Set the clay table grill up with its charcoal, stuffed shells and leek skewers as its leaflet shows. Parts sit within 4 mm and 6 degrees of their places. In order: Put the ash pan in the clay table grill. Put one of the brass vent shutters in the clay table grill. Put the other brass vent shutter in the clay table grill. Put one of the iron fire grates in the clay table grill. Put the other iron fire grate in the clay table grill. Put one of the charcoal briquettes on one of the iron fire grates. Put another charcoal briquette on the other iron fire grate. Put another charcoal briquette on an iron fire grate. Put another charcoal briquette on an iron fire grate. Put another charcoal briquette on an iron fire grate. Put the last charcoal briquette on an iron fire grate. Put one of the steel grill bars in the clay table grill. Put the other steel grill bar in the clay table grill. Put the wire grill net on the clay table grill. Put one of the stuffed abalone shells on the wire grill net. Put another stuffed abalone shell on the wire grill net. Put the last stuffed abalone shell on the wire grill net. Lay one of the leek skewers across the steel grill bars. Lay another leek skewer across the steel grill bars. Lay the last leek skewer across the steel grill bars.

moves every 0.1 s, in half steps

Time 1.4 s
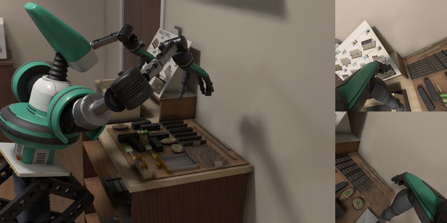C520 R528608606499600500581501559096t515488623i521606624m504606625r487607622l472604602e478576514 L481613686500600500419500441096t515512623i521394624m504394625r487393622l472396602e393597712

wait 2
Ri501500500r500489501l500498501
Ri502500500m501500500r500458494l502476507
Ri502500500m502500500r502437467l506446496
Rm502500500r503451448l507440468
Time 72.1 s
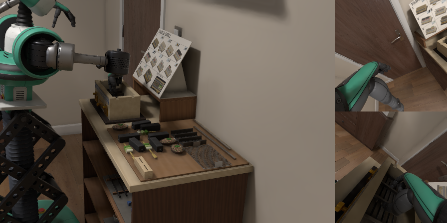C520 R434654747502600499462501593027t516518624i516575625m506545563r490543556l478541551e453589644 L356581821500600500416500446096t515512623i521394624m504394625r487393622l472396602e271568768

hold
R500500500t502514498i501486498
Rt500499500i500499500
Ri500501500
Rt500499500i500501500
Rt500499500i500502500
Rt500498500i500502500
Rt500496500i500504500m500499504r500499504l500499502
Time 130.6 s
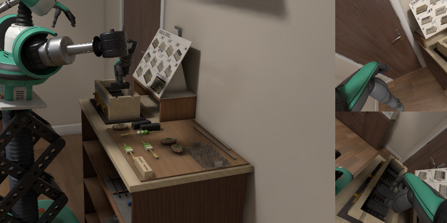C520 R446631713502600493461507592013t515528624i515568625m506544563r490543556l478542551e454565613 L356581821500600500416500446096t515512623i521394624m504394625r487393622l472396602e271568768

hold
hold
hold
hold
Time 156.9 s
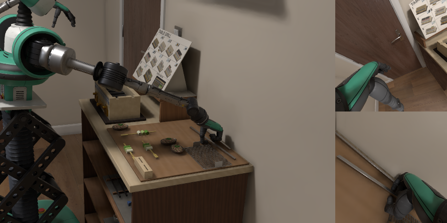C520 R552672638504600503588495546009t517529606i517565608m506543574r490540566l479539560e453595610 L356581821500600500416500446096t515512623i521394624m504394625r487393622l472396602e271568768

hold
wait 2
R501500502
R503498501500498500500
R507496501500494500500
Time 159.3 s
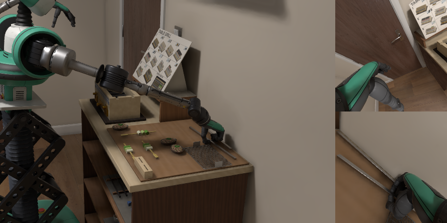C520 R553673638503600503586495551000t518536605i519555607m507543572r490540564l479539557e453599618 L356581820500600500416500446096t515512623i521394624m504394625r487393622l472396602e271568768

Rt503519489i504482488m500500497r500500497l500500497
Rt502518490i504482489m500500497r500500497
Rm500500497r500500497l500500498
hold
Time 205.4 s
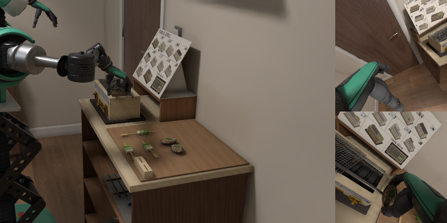C520 R448634685499600500592501539063t515507625i524585626m506585625r490541557l478541552e428581589 L333581810500600500415500447096t515512623i521394624m504394625r487393622l472396602e248568757

R467464627
R468474629r500502499e521490632
R466480630e508488633
R466484630e495490633
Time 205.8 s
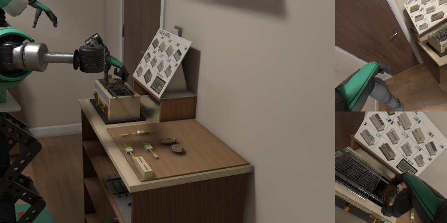C520 R441628714499600500592501539063t515507625i524585626m506585625r490543556l478542551e433580615 L333581810500600500415500447096t515512623i521394624m504394625r487393622l472396602e248568757

R467488632e483496630
R467494632500498500500e470498630
R467500632e458500627
R469506627501498497500e448502618
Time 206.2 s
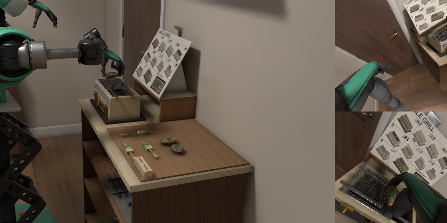C520 R434627740498600499592502540063t515507625i524585626m506585625r490543556l478542551e427579642 L333581810500600500415500447096t515512623i521394624m504394625r487393622l472396602e248568757

R470514620e439506611
R477520598
R484524569
R493516537
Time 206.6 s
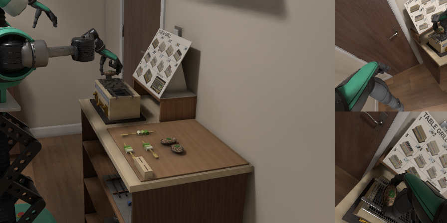C520 R429630758499600499592502540063t516507625i524585626m506585625r490543556l478542551e415580661 L333581810500600500415500447096t515512623i521394624m504394625r487393622l472396602e248568757

R500508515
hold
hold
Rt499512499
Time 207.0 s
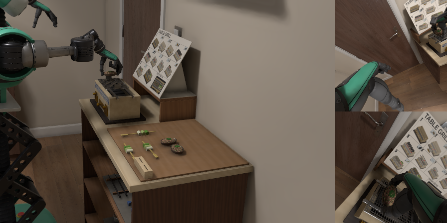C520 R429631759499600499592501540063t516507625i524585626m506585625r490543556l478542551e414581663 L333581810500600500415500447096t515512623i521394624m504394625r487393622l472396602e248568757

hold
R502506499
R502510499498498501500
R502518499
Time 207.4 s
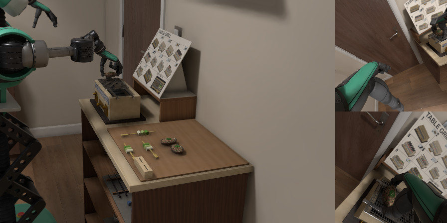C520 R429632759499600499591501541062t515507624i524585626m506585625r490543556l478542551e414582663 L333581810500600500415500447096t515512623i521394624m504394625r487393622l472396602e248568757

R500522500
R500524500
R500518500
R499512498
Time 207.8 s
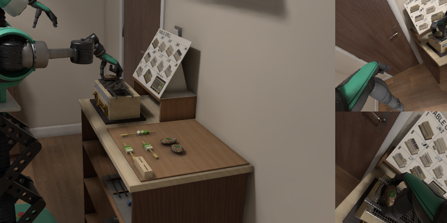C520 R429636759499600499591501541062t515507624i524585626m506585625r490543556l478542551e414584663 L333581810500600500415500447096t515512623i521394624m504394625r487393622l472396602e248568757

R499508498t501512500
hold
R500500500498500501500
hold
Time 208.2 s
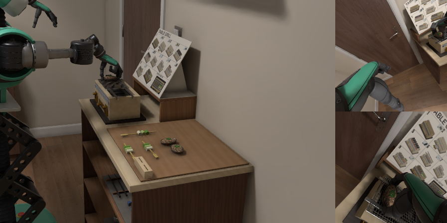C520 R429637759499600498591502541062t515507624i524585626m506585625r490543556l478542551e413584663 L333581810500600500415500447096t515512623i521394624m504394625r487393622l472396602e248568757

hold
Rt501509500i499497500m500495499
Rt500503500i500499500m500498500
Rt500499500i500501500m500501500
Rt500499500i500501500m500501500
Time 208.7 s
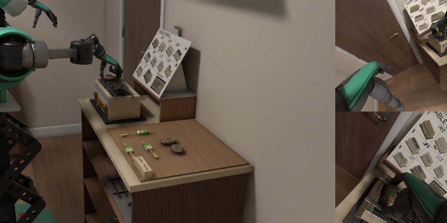C520 R429637759499600498591502541064t515506624i524586625m506585625r490543556l478542551e413584664 L333581810500600500415500447096t515512623i521394624m504394625r487393622l472396602e248568757

Rt500499500i500502500m500502500
Rt500498500i500503500m500503500
Rt500495500i500506500m500507500r500499501l500499501
Rt500494500i500509500m500509500r500499502
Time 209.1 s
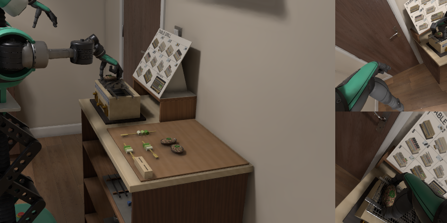C520 R429637759499600498591502541071t515503624i524589626m506589625r490543556l478542551e413584664 L333581810500600500415500447096t515512623i521394624m504394625r487393622l472396602e248568757

Rt500496500i500506500m500509500r500498506l501498505
Ri500502500m500507500r500499504l501499504
Ri500499500r500499507l501498504
R502492499m500502500l501498503
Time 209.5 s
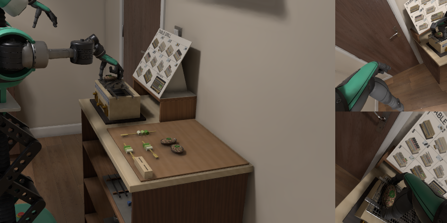C520 R429637759499600498591502541082t515499624i524595626m506598625r490541562l479539556e413584664 L333581810500600500415500447096t515512623i521394624m504394625r487393622l472396602e248568757

R503480497m501500500r500499503l501499503
R510458483m500498500r500500502
R520442464m500496500r500500501l500501501e531468464
R539442435502498499500e550468437
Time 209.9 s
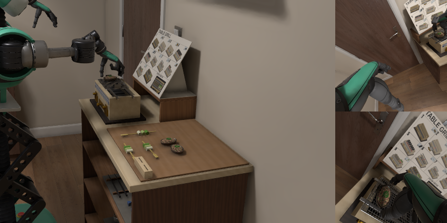C520 R431632757499600498591502541082t515499624i524594626m507597625r490540566l479538558e416581660 L333581810500600500415500447096t515512623i521394624m504394625r487393622l472396602e248568757

R554456409l500501501e560478409
R565478392501496502500e561492389
R569494386e552500387
R570506384e541506382
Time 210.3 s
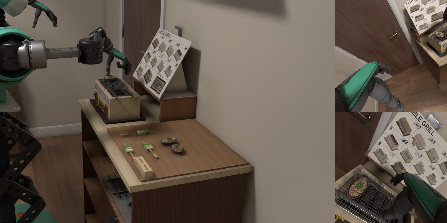C520 R443625736499600499590501543080t515499624i524594626m506595625r490540566l479539559e428578640 L333581810500600500415500447096t515512623i521394624m504394625r487393622l472396602e248568757

R570512384498498501500e530508382
R570518384500496500500e521510380
R570520386e511510388
R569522386e501512390
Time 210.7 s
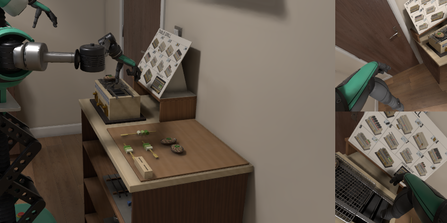C520 R455627716499600499590501544080t515499624i524594626m506595625r490540566l479539560e433580616 L333581810500600500415500447096t515512623i521394624m504394625r487393622l472396602e248568757

R569524386498498501500e493512397
R567528387500496500500e486510396
R567530387e481508404
R567532387500498500500e475508411
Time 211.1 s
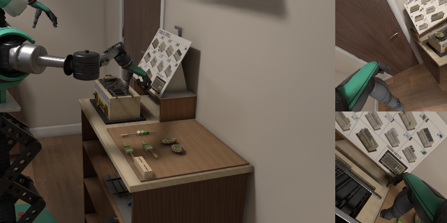C520 R471634691499600499589501546080t515499624i524594626m506595625r490540566l479539560e430582596 L333581810500600500415500447096t515512623i521394624m504394625r487393622l472396602e248568757

R569532388500498500500e472506421
R568536389
R568538389501498502500
R568536389
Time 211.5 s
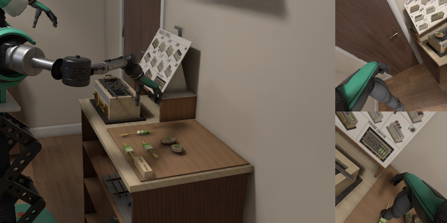C520 R484641669499600499588501547080t515499624i524594626m506595625r490540566l479539560e425584581 L333581810500600500415500447096t515512623i521394624m504394625r487393622l472396602e248568757

R568538389500498500500
R564542390499496498500
R565544392
R563544395502498499500e485502480
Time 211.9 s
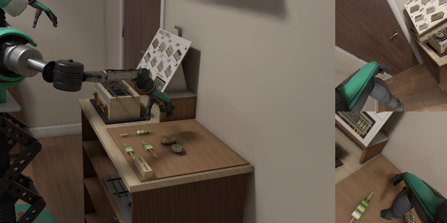C520 R498649647499600499587501549080t515499624i524594626m506595625r490540566l479539560e420586573 L333581810500600500415500447096t515512623i521394624m504394625r487393622l472396602e248568757

R558542403502498499500
R546534426
R530524451
R514512477
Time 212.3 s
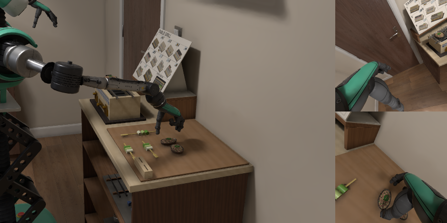C520 R507656632499600500586501550080t515499624i524594626m506595625r490540566l479539560e419587572 L333580810500600500415500447096t515512623i521394624m504394625r487393622l472396602e248568757

hold
hold
hold
hold
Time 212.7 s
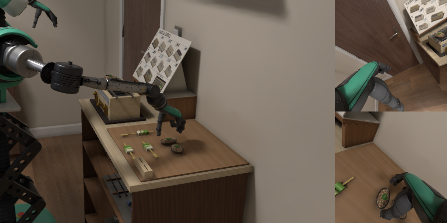C520 R508657631499600500586501550080t515499624i524594626m506595625r490540566l479539560e419587573 L333581810500600500415500447096t515512623i521394624m504394625r487393622l472396602e248568757

R499506498t500498500i500502500m500502500
R499514498
R498528501t500499500
R499536503
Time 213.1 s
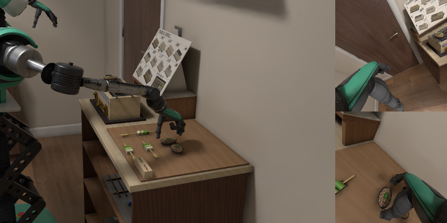C520 R507660631499600500586501550084t515497624i524596626m507596625r490540566l479539560e420588573 L333581810500600500415500447096t515512623i521394624m504394625r487393622l472396602e248568757

R500540500
R499536498
R500526500
R500516500
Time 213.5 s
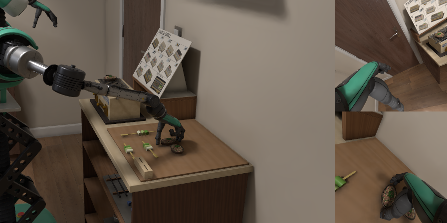C520 R507667631499600500586501550084t515497624i524596626m507596625r490540566l479539560e420590575 L333581810500600500415500447096t515512623i521394624m504394625r487393622l472396602e248568757

hold
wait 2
Rt500506500i500496500m500495500
hold
Rt500506500i500496500m500495500
